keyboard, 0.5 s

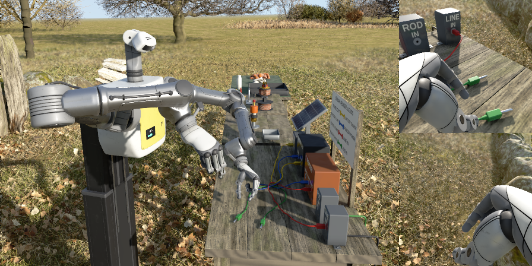R 37 439 1041, 20 97 15, 60 0 -80, 17, tips 15 28 134, 16 74 136, 7 47 80, -11 43 71. L 175 739 1474, -29 82 -49, -86 -1 50, 17, tips 15 -27 134, 16 -74 135, 7 -47 80, -11 -44 71. Base. Camera 812, -1 29 96, 100 2 0

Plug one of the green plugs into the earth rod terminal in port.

R> x1 L> f14 x1
